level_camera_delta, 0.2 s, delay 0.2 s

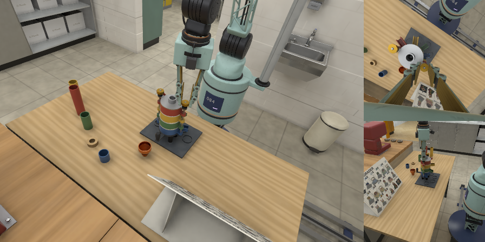R 73 500 632, 0 100 0, 99 0 -15, 29. Base. Camera 774, 8 70 71, 99 -11 0

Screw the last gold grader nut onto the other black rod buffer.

R500502499499456500511 B500500500
